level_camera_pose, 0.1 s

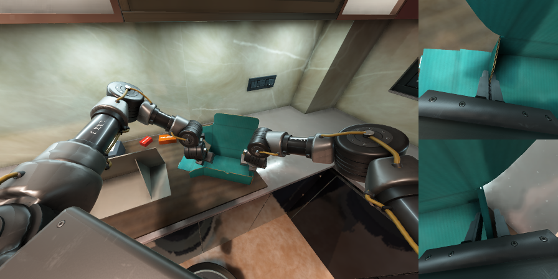R 219 578 451, 20 86 47, 96 -8 -26, 25. L -13 577 491, 20 84 50, 93 0 -37, 2. Base. Head 22 42. Camera 616, 0 67 75, 100 0 0
R555644363520586547596492474025 L497644373520584550593500463002 B500500500 E500500

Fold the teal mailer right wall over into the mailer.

R556647363525583549596486475030 L497645373520584550593500463000
